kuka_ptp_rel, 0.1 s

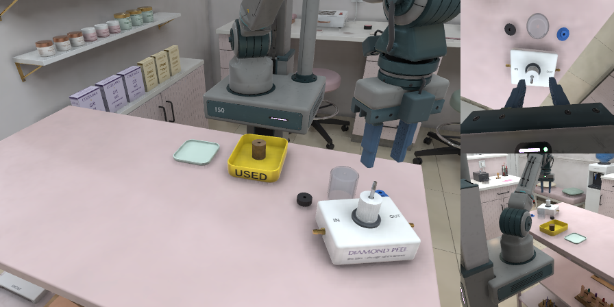R joints -31 46 16 59 -11 76 8, 563 406 168, 0 0 -100, -61 80 0, 42. Torso joints 515. Base. Camera 1031 366 445, -76 -36 -54, -40 92 -4

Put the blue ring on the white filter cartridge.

PTP_REL {A1 -0.59, A2 -1.56, A3 0.51, A4 4.28, A5 -0.20, A6 -2.63, A7 1.80}
GRIP(39.2)
